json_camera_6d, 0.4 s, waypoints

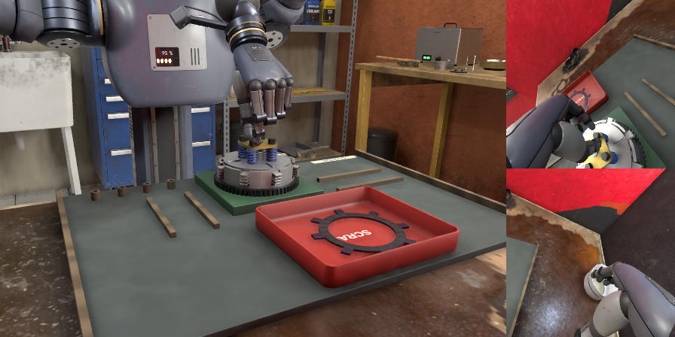R -341 -191 470, -2 95 31, 1 31 -95, 96, tips 15 -12 123, 21 106 124, 4 106 125, -13 107 122, -28 104 102. L 0 -53 662, -2 95 31, -41 -29 86, 6, tips 15 -32 124, 16 -62 126, 6 -44 74, -10 -41 66, -21 -39 60. Camera 268, 2 -95 -31
{"right": {"position": [-0.341, -0.191, 0.470], "rotation": [1.000, 0.011, 0.015, 0.011, 0.310, -0.951], "gripper": 0.096, "thumb": [0.015, -0.012, 0.123], "index": [0.021, 0.106, 0.124], "middle": [0.004, 0.106, 0.125], "ring": [-0.013, 0.107, 0.122], "little": [-0.028, 0.104, 0.102]}, "left": {"position": [0.000, -0.053, 0.662], "rotation": [-0.912, 0.109, -0.396, -0.411, -0.291, 0.864], "gripper": 0.006, "thumb": [0.015, -0.032, 0.124], "index": [0.016, -0.062, 0.126], "middle": [0.006, -0.044, 0.074], "ring": [-0.010, -0.041, 0.066], "little": [-0.021, -0.039, 0.060]}}

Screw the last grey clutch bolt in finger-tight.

{"right": {"position": [-0.341, -0.190, 0.470], "rotation": [1.000, 0.011, 0.016, 0.012, 0.310, -0.951], "gripper": 0.096, "thumb": [0.015, -0.012, 0.123], "index": [0.021, 0.106, 0.124], "middle": [0.004, 0.106, 0.125], "ring": [-0.013, 0.107, 0.122], "little": [-0.028, 0.104, 0.102]}, "left": {"position": [0.001, -0.050, 0.664], "rotation": [-0.251, 0.295, -0.922, -0.968, -0.094, 0.233], "gripper": 0.006, "thumb": [0.016, -0.032, 0.125], "index": [0.015, -0.061, 0.126], "middle": [0.006, -0.044, 0.073], "ring": [-0.010, -0.041, 0.065], "little": [-0.021, -0.039, 0.060]}}
